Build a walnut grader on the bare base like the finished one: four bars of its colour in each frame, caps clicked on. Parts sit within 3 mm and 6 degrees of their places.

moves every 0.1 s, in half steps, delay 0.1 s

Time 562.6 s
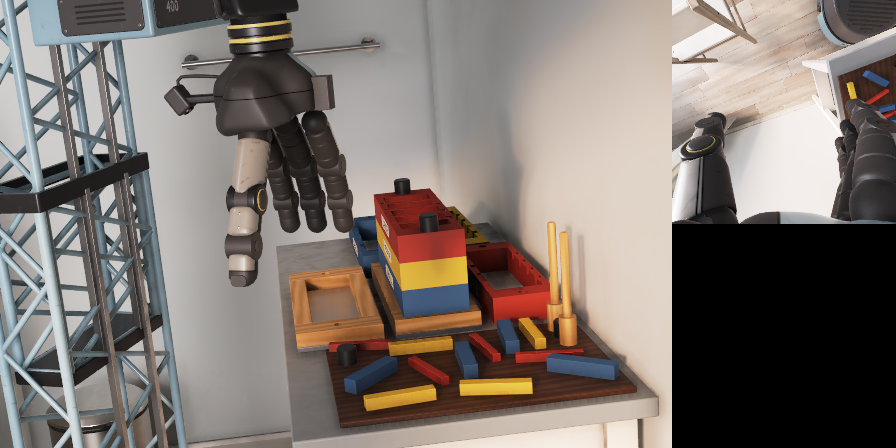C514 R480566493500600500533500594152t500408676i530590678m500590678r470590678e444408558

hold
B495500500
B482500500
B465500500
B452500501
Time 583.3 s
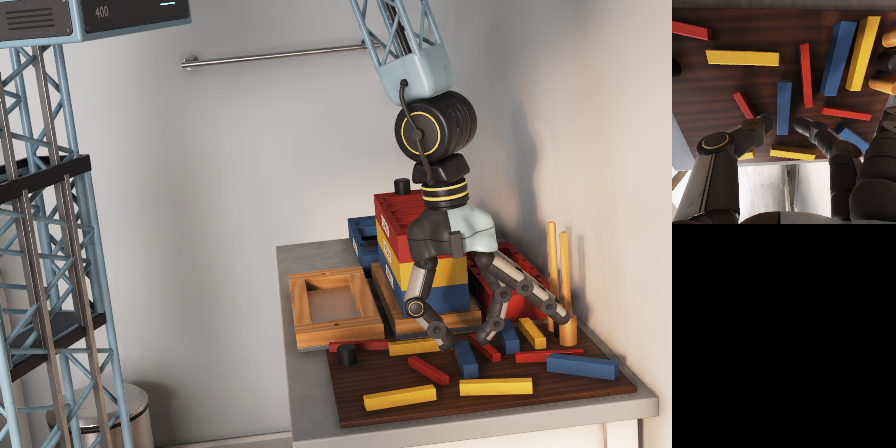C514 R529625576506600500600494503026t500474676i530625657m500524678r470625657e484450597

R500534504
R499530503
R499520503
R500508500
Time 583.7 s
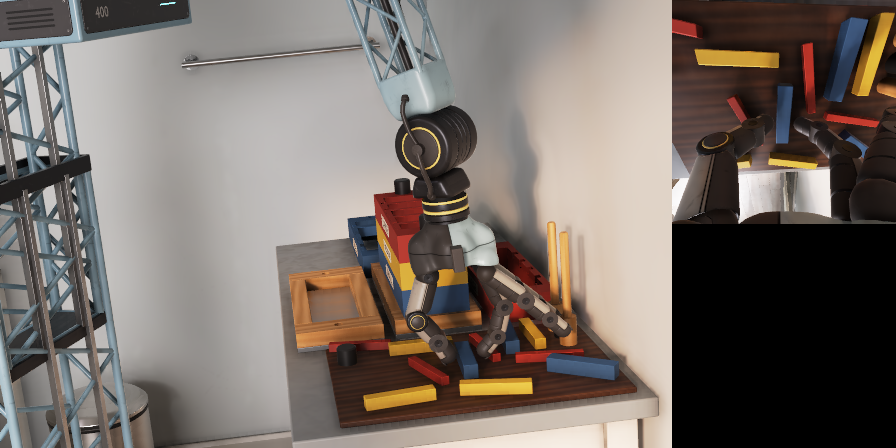C514 R529631576507600500600493504026t500474676i530625657m500524678r470625657e485455596

hold
Rt500502500m500498500
Rt500506500m500495500
Rm500495500
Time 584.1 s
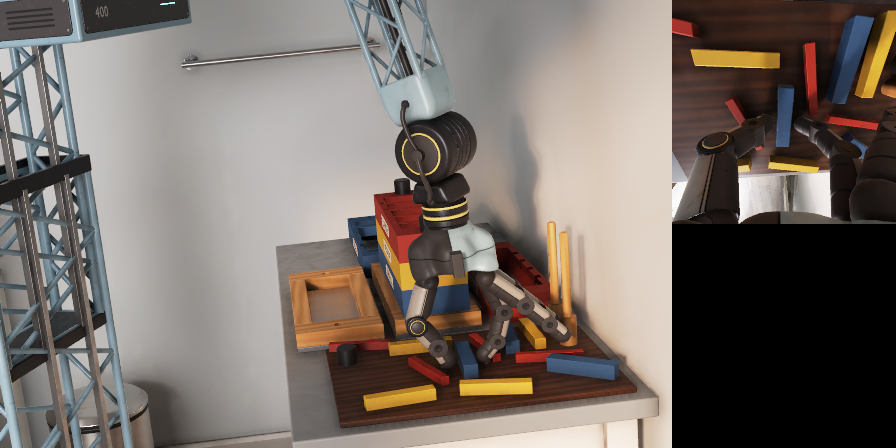C514 R529632576507600500600493504025t500475676i530625657m500523678r470625657e485455596

Rt500506500m500495500
Rt500506500m500495500
Rt500502499m500497499r500499501
Ri500497502m500496498r500495504
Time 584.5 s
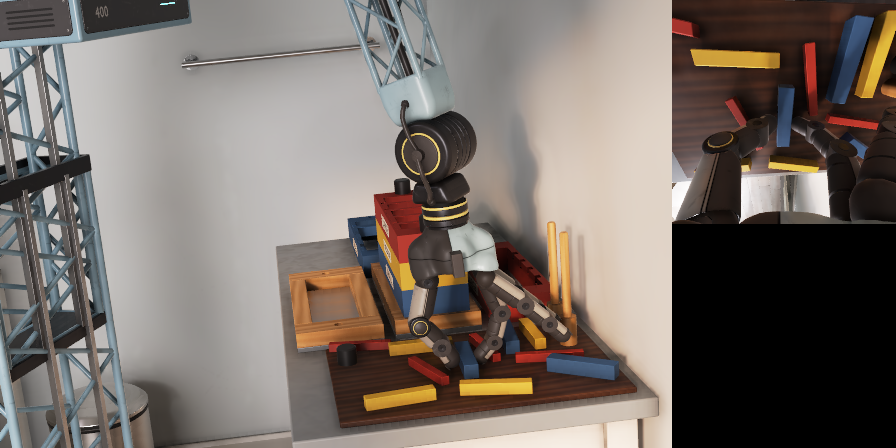C514 R529632576507600500600493504016t500480677i530625657m500519679r470625657e485455596

Ri500496503r500494505
Rt500502499i500495504r500494505
Ri500494505m500497499r500495504
hold
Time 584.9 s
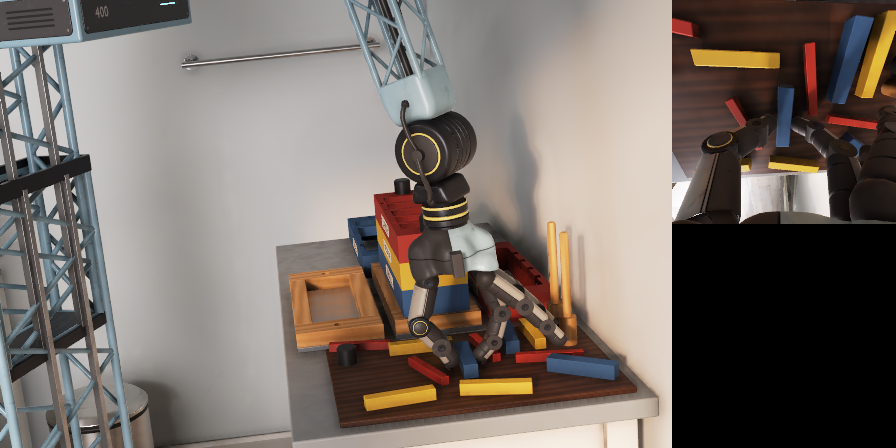C514 R529632576507600500600493504016t500479676i530619662m500519678r470618663e485455596

hold
R500496500i500498502r500498501
R500492500
R500478500
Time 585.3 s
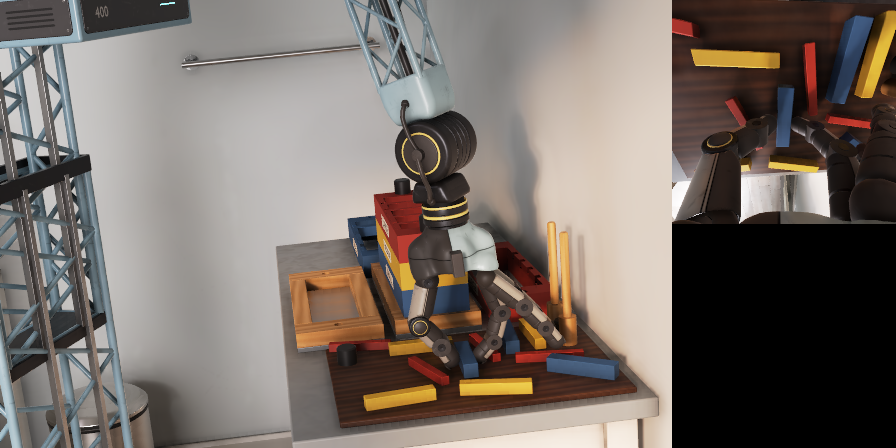C514 R529631576507600500600493504016t500479676i530616665m500519678r470615665e485455596

R500460500i500502498
R499426503
R498396505
R498370510i500498501
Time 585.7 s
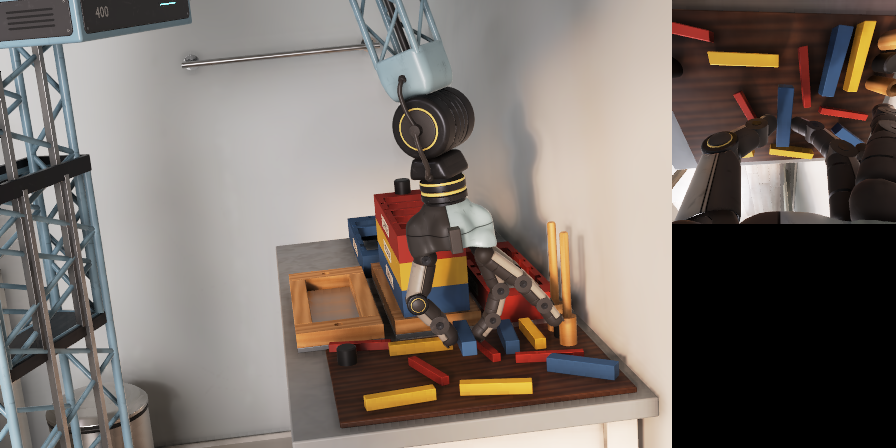C514 R529618576508600500600492504016t500479676i530617663m500519678r470615665e483442598

R497362517
R495362531
R494368547
R490386574
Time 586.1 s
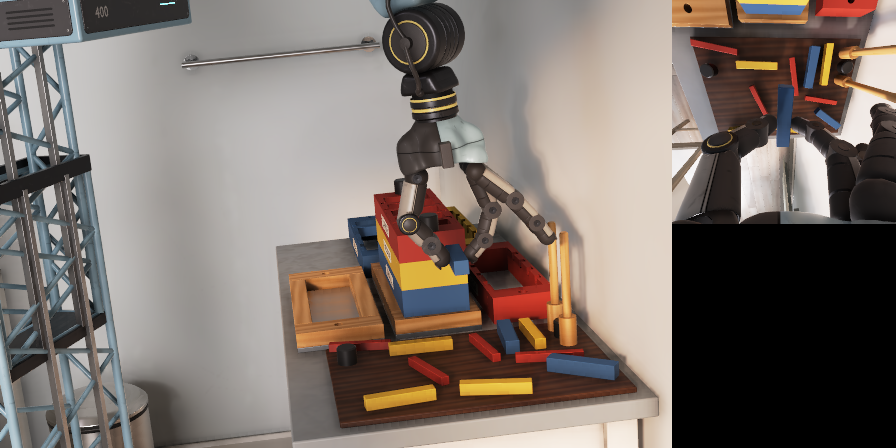C514 R528591582508600499600492504016t500479676i530614665m500519678r470615665e477418606

R488408599
R485446623501498502500
R484480635501496502500
R481504643501492502500
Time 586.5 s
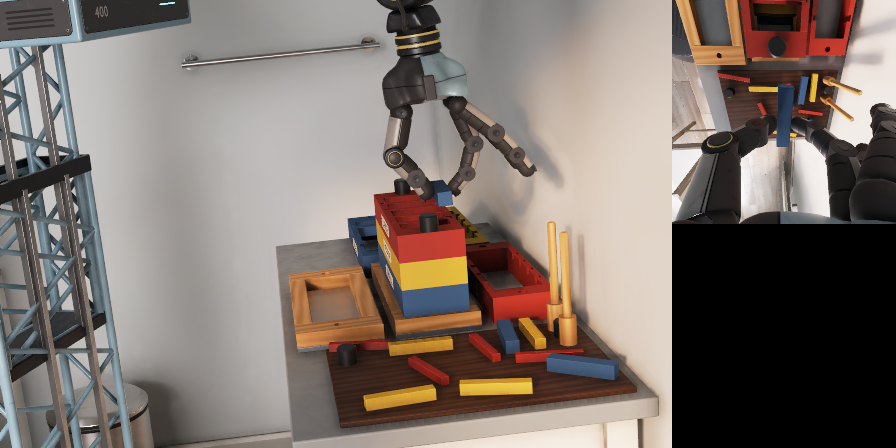C514 R525578604508600500600492505016t500479676i530614665m500519678r470615665e476403621

R483508642500484500500
R481508643502476499500
R481508643502468499500
R482508640502462499500
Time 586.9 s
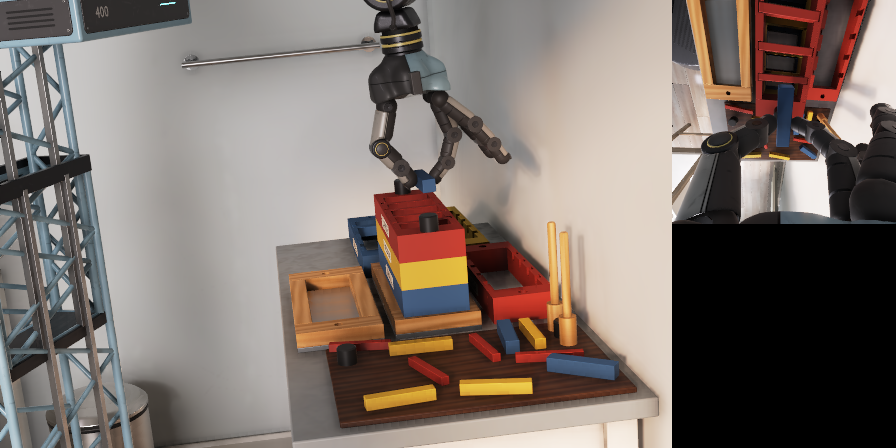C514 R521580633509600501598491520016t500479676i530614665m500519678r470615665e480401637

R482508640502458499500
R482508640502452499500
R482508640504448498500
R482508640504446498500
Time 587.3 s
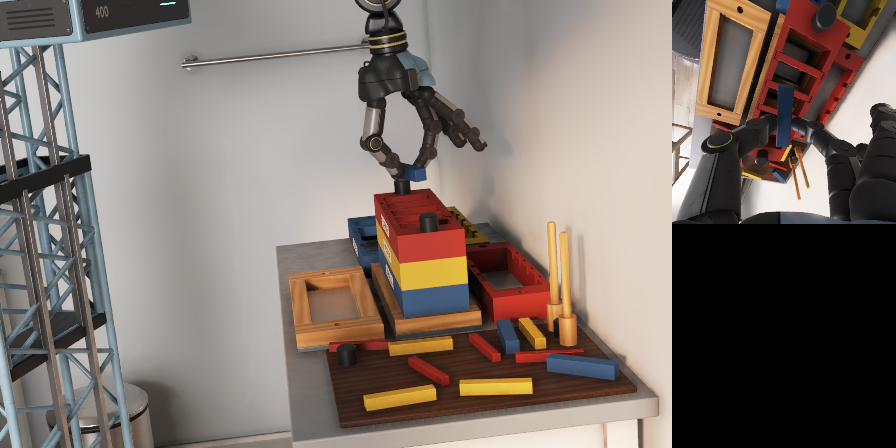C514 R517582661509600505586490550016t500479676i530614665m500519678r470615665e484400653

R482508640503446496500
R482508640503444496500
R483508642504444498500
R484508639504442498500
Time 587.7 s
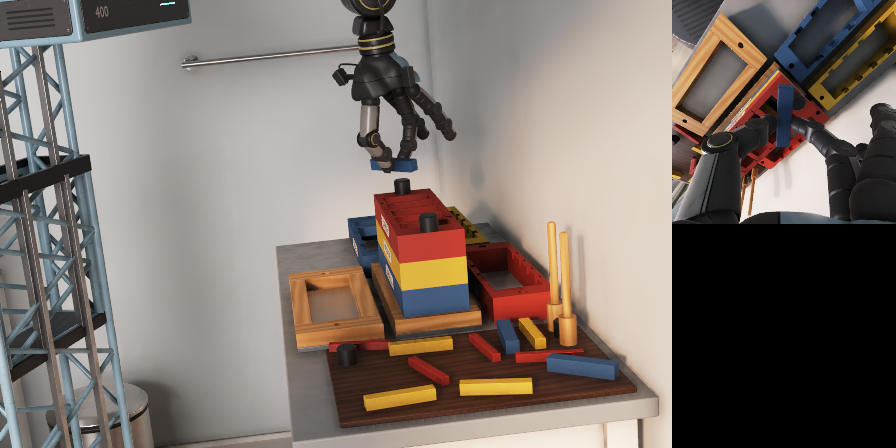C514 R513583689508599509561488578016t500479676i530614665m500519678r470615665e486402670

R483508638504442498500
R482510640504442498500
R482516640504442500500
R485534632504444500500
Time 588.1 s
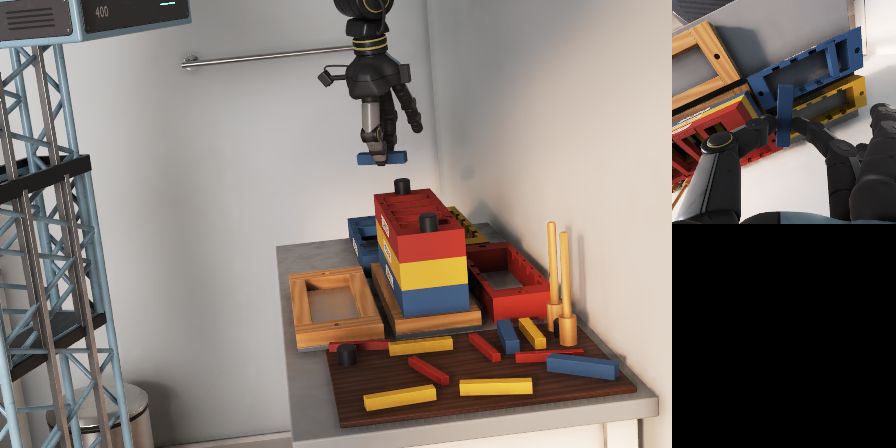C514 R509586718504599514524486596016t500479676i530614665m500519678r470615665e487405686

R486558621504448500500
R488590597504460500500
R492614571502470499500
R495622540502482499500
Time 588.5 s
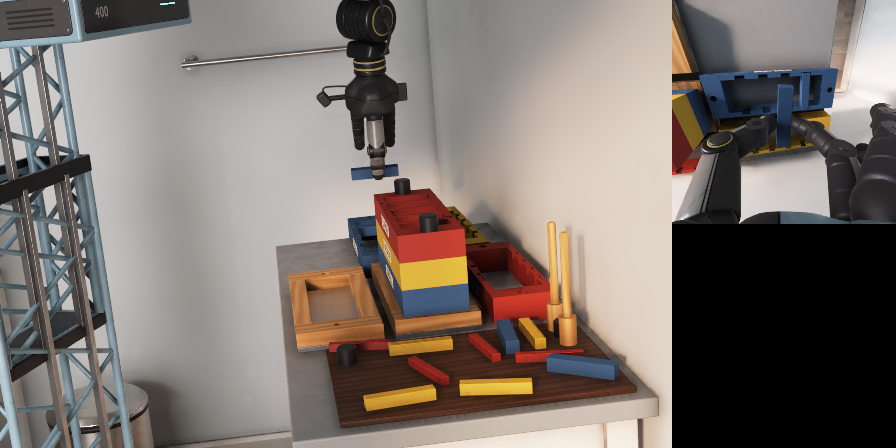C514 R507602738499599516495484599016t500479676i530614665m500519678r470615665e494422700

R499616521
R498590505502498499500
R499560498
R500528496501500497500
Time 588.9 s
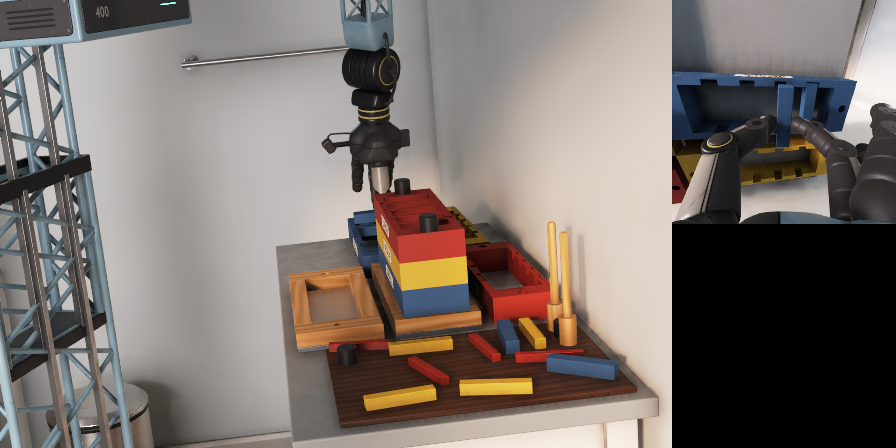C514 R506621741498599516491484598016t500479676i530614665m500519678r470615665e499439706

hold
hold
R500498500
hold
hold
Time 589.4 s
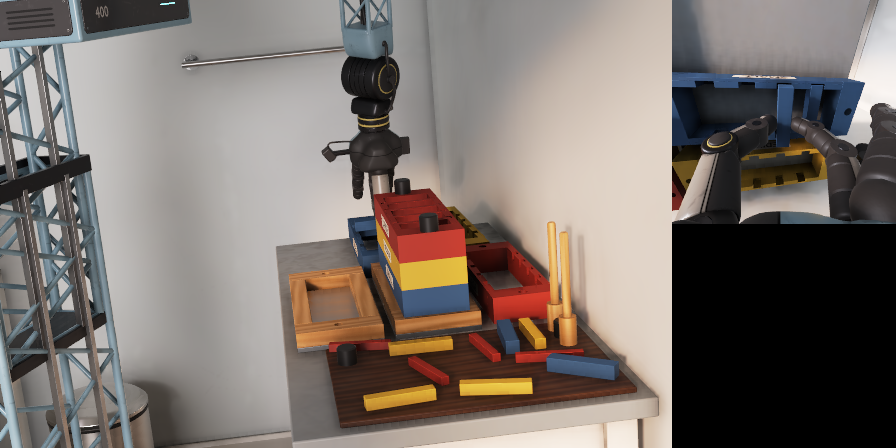C514 R506622741499599516491484598016t500479676i530614665m500519678r470615665e499440707

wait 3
R500506500
R499510498501500502500
hold
R500504496
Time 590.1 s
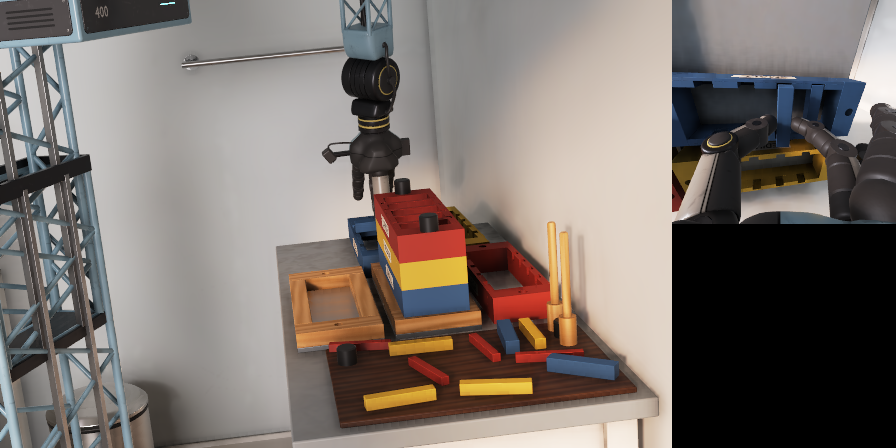C514 R506623741498599516491483598016t500479676i530614665m500519678r470615665e500442706

R499502498496500500500
R498504501488500499500
R499502507484500499500
R500502509484500499500
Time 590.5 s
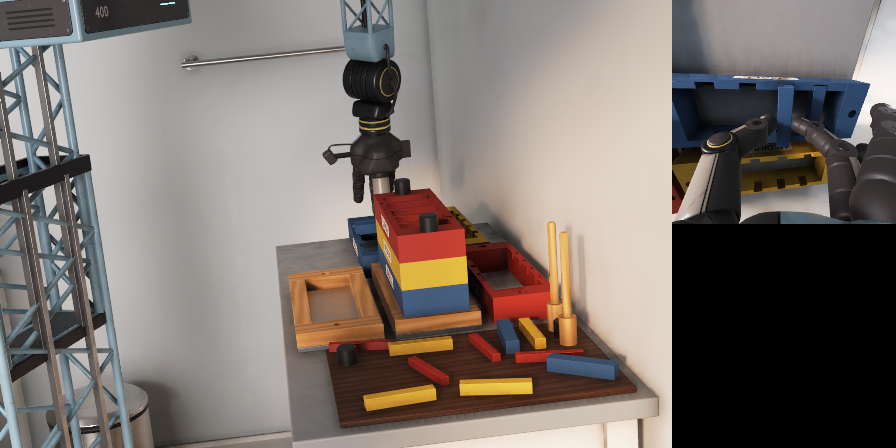C514 R506624741498599512491488599016t500479676i530614665m500519678r470615665e497442713

R501500506488500499500
R501504502
R500510500
R501516497
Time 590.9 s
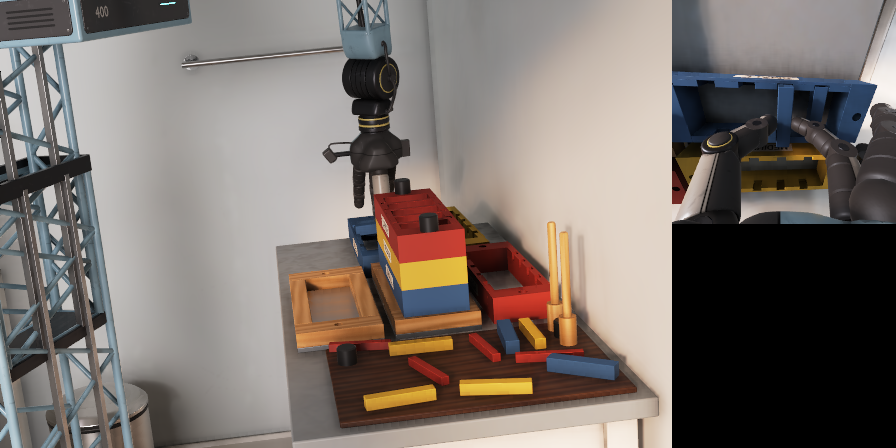C514 R507625741499600506491494599016t500479676i530614665m500519678r470615665e494442720

R501518497
R499516498m500498499
R499510498t500501500m500499500
Rt500499500m500501500
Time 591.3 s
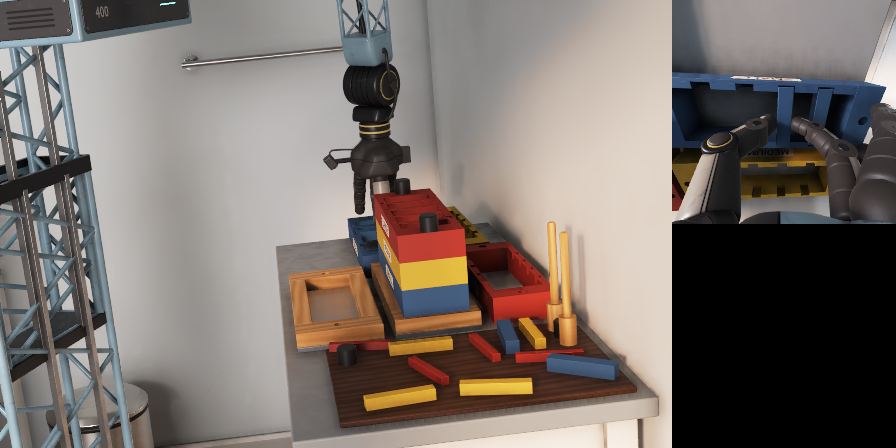C514 R507628741499600506491494599017t500479676i530614665m500519678r470615665e495445720

hold
Rt500499500m500501500
Rt500498500m500501500
Rt500497500m500502500
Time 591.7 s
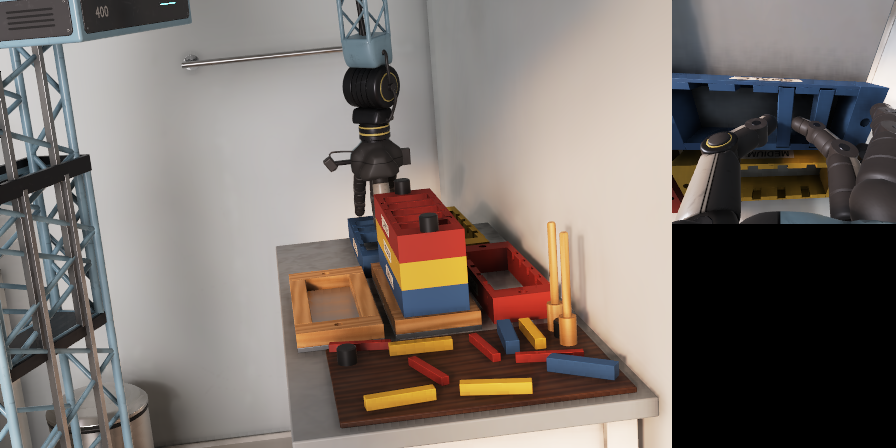C514 R507628741499600506491494599019t500478676i530614665m500521678r470615665e495445720

Ri500502498r500502498
Ri500506495r500506496
Ri500508494r500507495
Rr500506495
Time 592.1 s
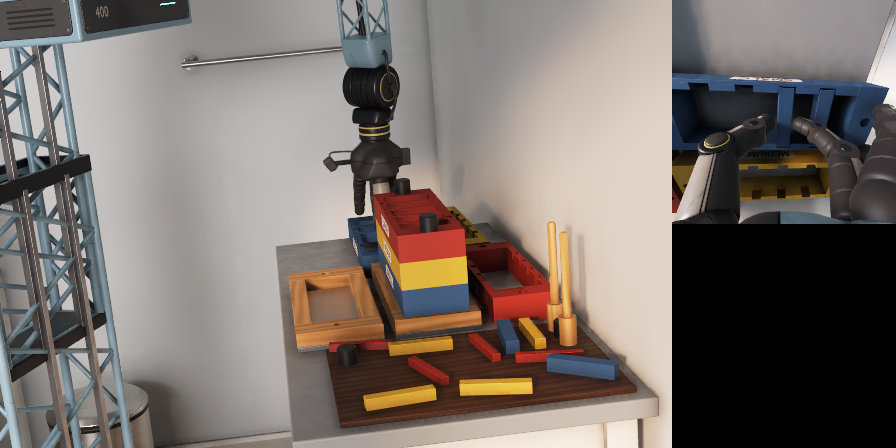C514 R507628741499600506491494599023t500476676i530619661m500522678r470620661e495445720

Ri500505497r500504497
hold
Ri500501499
hold
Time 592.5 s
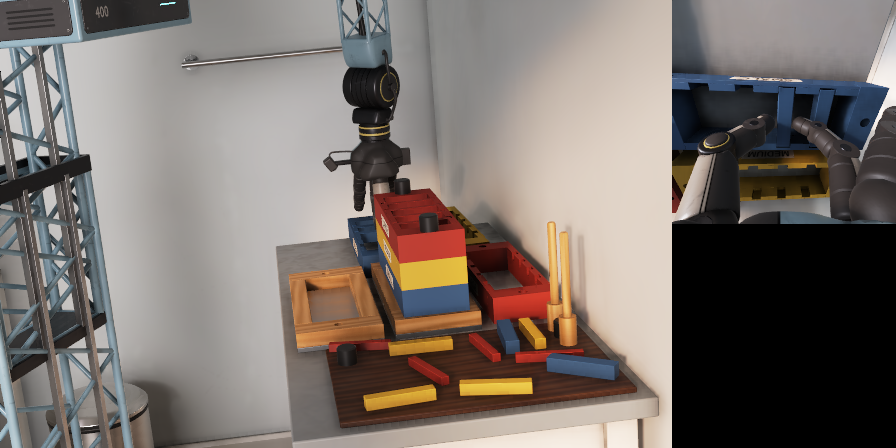C514 R507628741499600506491494599024t500475676i530623658m500522678r470625657e495445720

Ri500502498
R500490500
R500474500r500500499
R499442498
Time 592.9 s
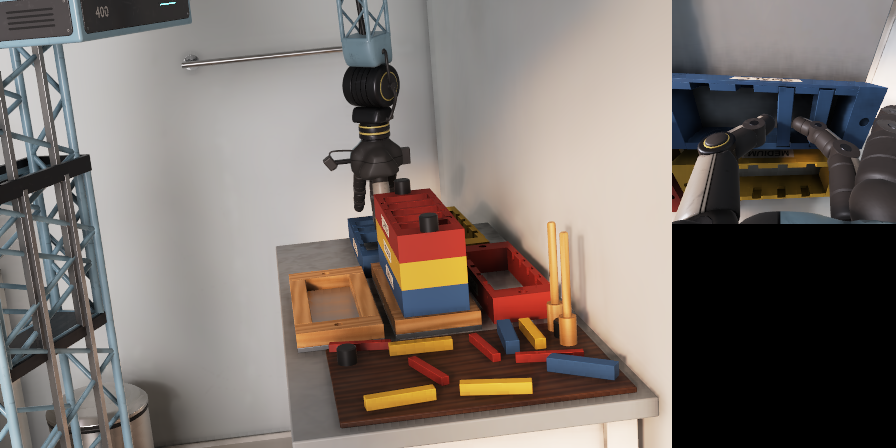C514 R507626741499600506491494599024t500475676i530622659m500522678r470624658e495443720

R498410492500504500500r500502498
R492388475501512502500i500503497
R482382449501526502500
R471398418502540504500t500499500m500501500
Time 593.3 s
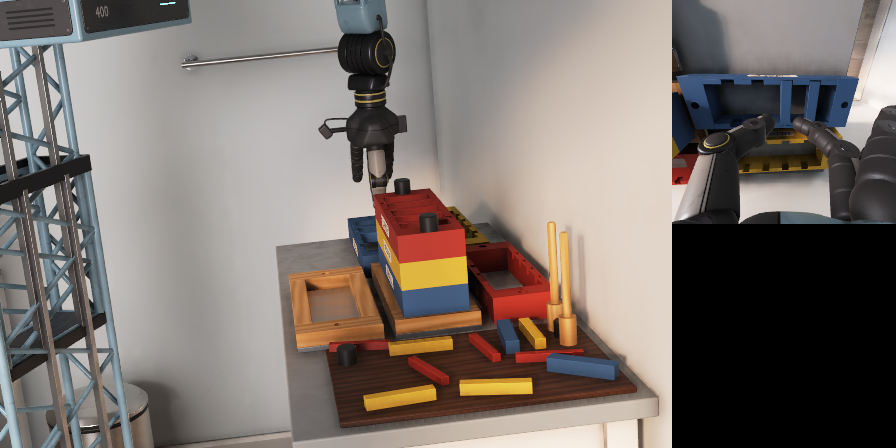C514 R505606736499600506499494600024t500475676i530622659m500522678r470623659e490424713

R462424391500554504500
R458452374501562506500
R455470366501566506500
R458478365503568505500
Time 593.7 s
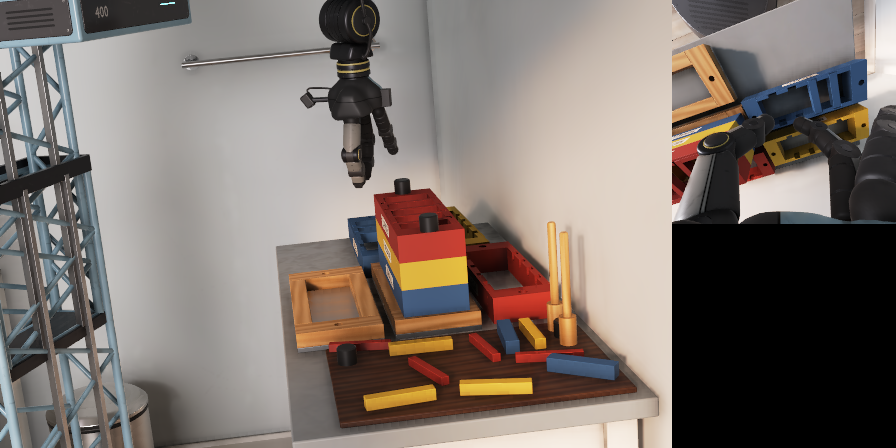C514 R498594713500600508539493592025t500475676i530622659m500523678r470623659e489411696

R463478369503568505500
R470478370503566505500
R480478372503566505500e492480366
R487478373504568505500e484480367
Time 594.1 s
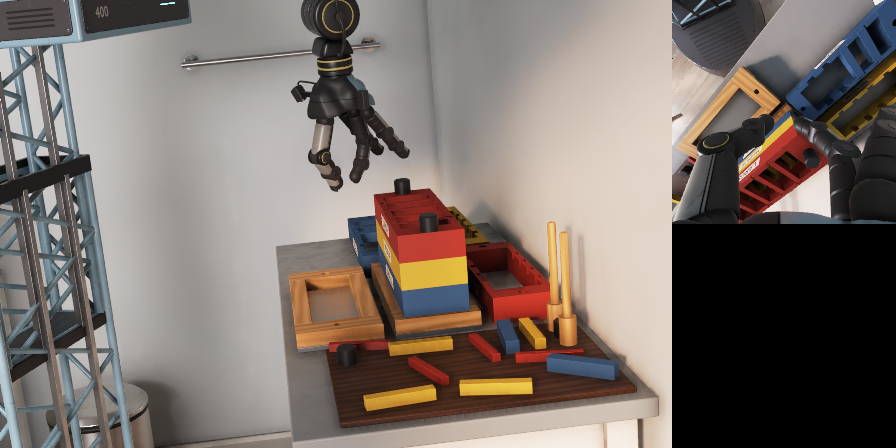C514 R492590687501600510576493564025t500475676i530622659m500523678r470623659e489406670

R494480378504568503500e478480373
R499478380504566503500e470480375
R507478383505566502500e462482376
R513480385505566502500e455484382
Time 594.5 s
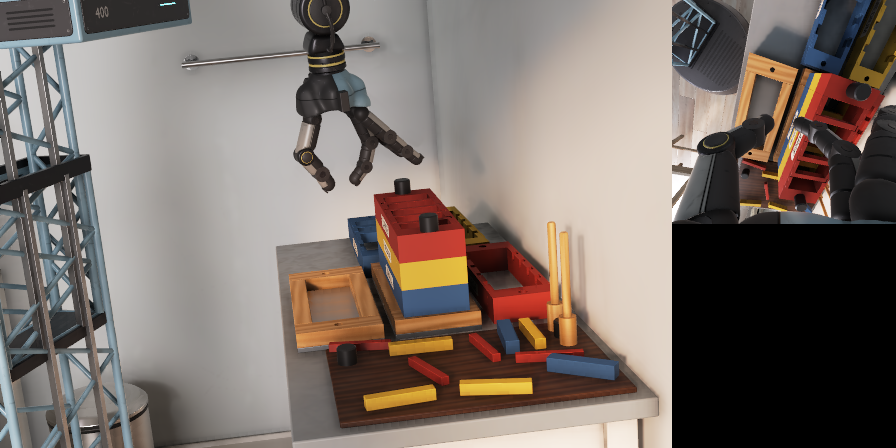C514 R492586663504599512597493523025t500475676i530622659m500523678r470623659e483402645

R520480386504568500500e450484384
R527478387504568500500e444486390
R530478388504568498500e440488396
R534478388504570498500e440490405
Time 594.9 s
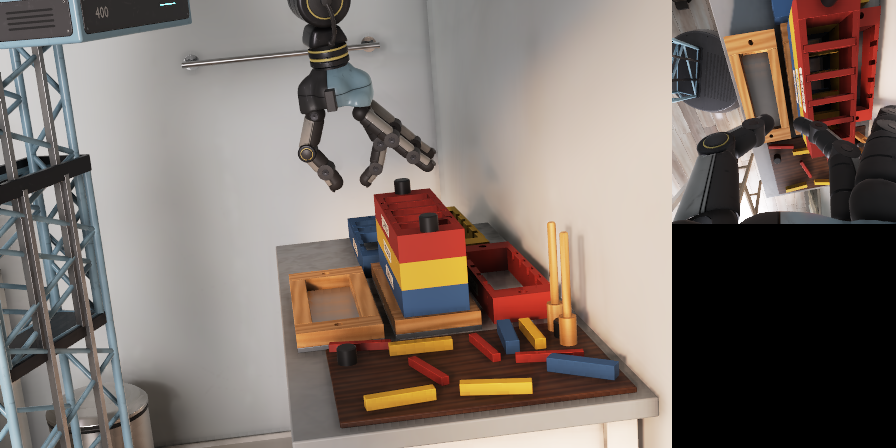C514 R496582642509599512598493479025t500475676i530622659m500523678r470623659e473399624

R542476381505576497500e439490412
R551472372505582497500e437492417
R553476381505576496500
R561476392502572495500
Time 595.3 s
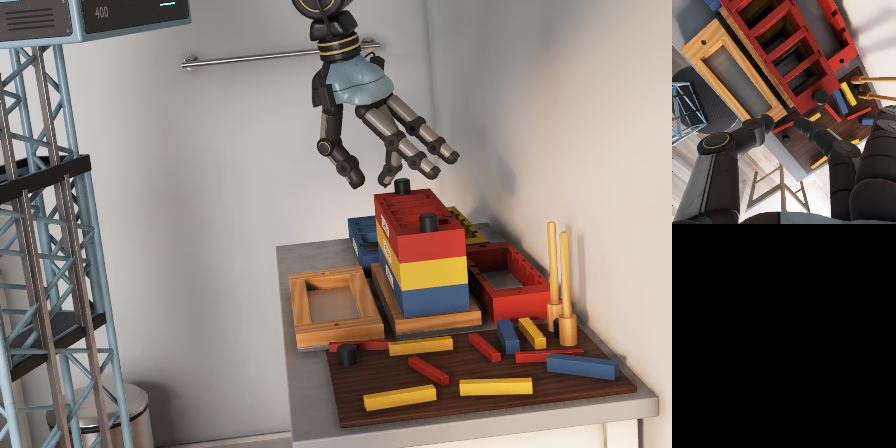C514 R505578620516598509576494435025t500475676i530622659m500523678r470623659e463398609

R571474391502574495500
R572478402502568495500
R580478403502568495500
R589478410500568496500
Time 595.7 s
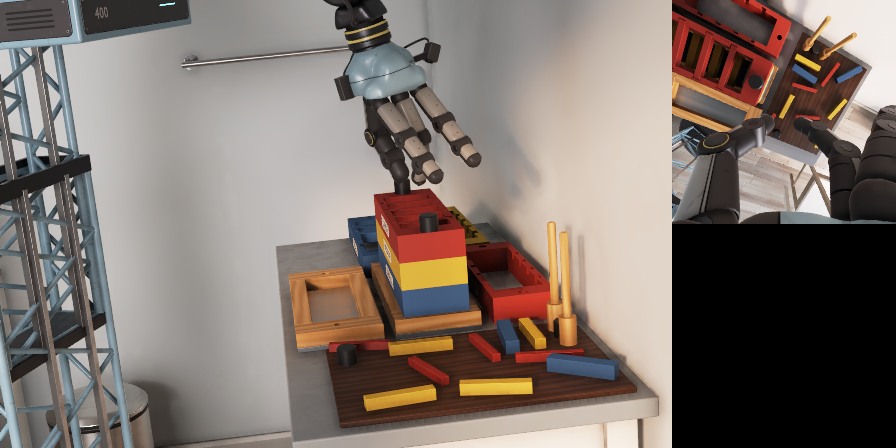C514 R520573599522598502535494407025t500475676i530622659m500523678r470623658e461398607

R597478412499568494500
R604484413497568495500e557524548
R610498415497568495500e573542553
R611522421496564495500
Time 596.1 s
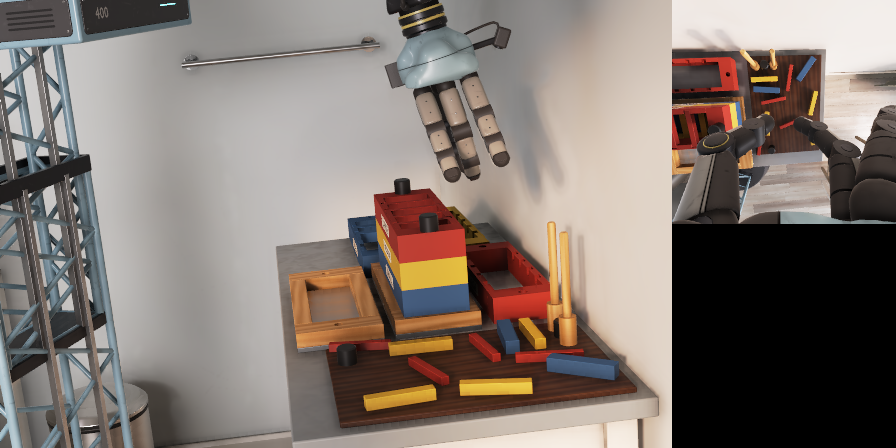C514 R540570581523597491488494401025t500475676i530622659m500523678r470623658e471403614

R602556430496558495500
R585586443496550495500
R562612454496538497500
R546626466495526498500
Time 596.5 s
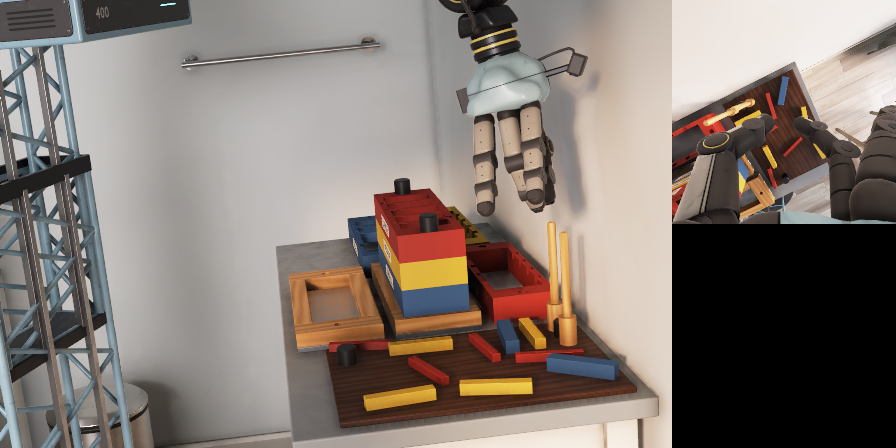C514 R558584568520596483454494411025t500475676i530622659m500523678r470623658e489424621

R530638479495516498500
R519640489496510497500
R508636494497506499500
R503624496497502499500
